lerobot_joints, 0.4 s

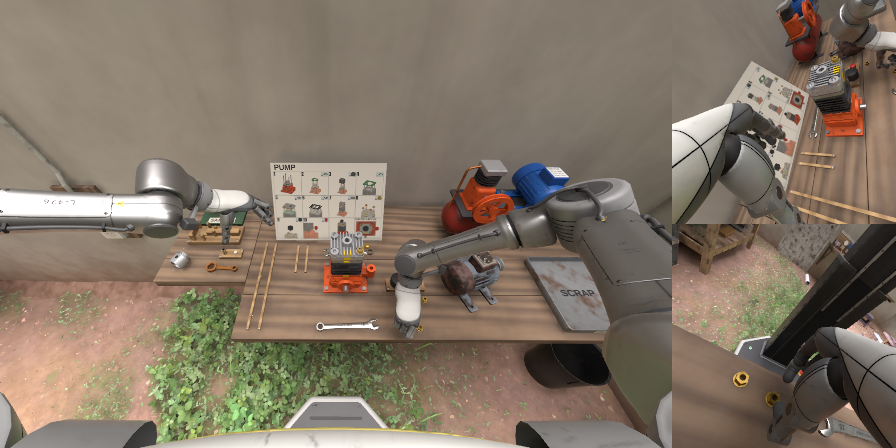R joints 66 45 -108 104 107 -58 -112, 395 -208 27, 0 0 -100, -98 17 0, 15, tips 16 29 122, 18 73 124, 7 46 80, -11 44 71. L joints 69 80 -91 129 60 -30 26, 548 235 280, 0 0 -100, -62 79 0, 104, tips 9 10 133, 25 -111 135, 7 -113 136, -11 -113 132. Torso joints 845. Base. Head 0 49. Camera 134 1 781, 66 0 -75, 0 -100 0
{"right_j1.pos": 65.7, "right_j2.pos": 45.1, "right_j3.pos": -107.7, "right_j4.pos": 104.5, "right_j5.pos": 106.6, "right_j6.pos": -57.8, "right_j7.pos": -111.9, "right_grip.pos": 14, "right_thumb_x.pos": 16.2, "right_thumb_y.pos": 28.9, "right_thumb_z.pos": 121.8, "right_index_x.pos": 17.8, "right_index_y.pos": 72.8, "right_index_z.pos": 123.8, "right_middle_x.pos": 7.1, "right_middle_y.pos": 46.5, "right_middle_z.pos": 80.2, "right_ring_x.pos": -10.6, "right_ring_y.pos": 43.6, "right_ring_z.pos": 71.1, "left_j1.pos": 68.6, "left_j2.pos": 80.1, "left_j3.pos": -90.5, "left_j4.pos": 129.1, "left_j5.pos": 59.7, "left_j6.pos": -30.2, "left_j7.pos": 26.1, "left_grip.pos": 100, "left_thumb_x.pos": 8.7, "left_thumb_y.pos": 10.1, "left_thumb_z.pos": 133.0, "left_index_x.pos": 24.7, "left_index_y.pos": -111.2, "left_index_z.pos": 135.3, "left_middle_x.pos": 6.7, "left_middle_y.pos": -112.7, "left_middle_z.pos": 135.6, "left_ring_x.pos": -11.3, "left_ring_y.pos": -113.0, "left_ring_z.pos": 131.6, "t1.pos": 845.3, "forward.pos": 0.0, "left.pos": 0.0, "turn_left.pos": 0.0, "pan.pos": 0.1, "tilt.pos": 48.7}

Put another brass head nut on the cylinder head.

{"right_j1.pos": 63.8, "right_j2.pos": 43.8, "right_j3.pos": -108.1, "right_j4.pos": 101.2, "right_j5.pos": 107.2, "right_j6.pos": -55.2, "right_j7.pos": -111.4, "right_grip.pos": 14, "right_thumb_x.pos": 16.4, "right_thumb_y.pos": 29.6, "right_thumb_z.pos": 121.8, "right_index_x.pos": 18.6, "right_index_y.pos": 72.0, "right_index_z.pos": 123.9, "right_middle_x.pos": 7.1, "right_middle_y.pos": 46.5, "right_middle_z.pos": 80.3, "right_ring_x.pos": -10.4, "right_ring_y.pos": 43.4, "right_ring_z.pos": 70.6, "left_j1.pos": 68.7, "left_j2.pos": 80.1, "left_j3.pos": -90.5, "left_j4.pos": 129.1, "left_j5.pos": 59.7, "left_j6.pos": -30.2, "left_j7.pos": 26.1, "left_grip.pos": 99, "left_thumb_x.pos": 9.2, "left_thumb_y.pos": 9.5, "left_thumb_z.pos": 133.1, "left_index_x.pos": 24.7, "left_index_y.pos": -112.2, "left_index_z.pos": 135.2, "left_middle_x.pos": 6.6, "left_middle_y.pos": -112.6, "left_middle_z.pos": 135.8, "left_ring_x.pos": -11.3, "left_ring_y.pos": -113.2, "left_ring_z.pos": 131.5, "t1.pos": 845.3, "forward.pos": 0.0, "left.pos": 0.0, "turn_left.pos": 0.0, "pan.pos": 0.1, "tilt.pos": 48.7}
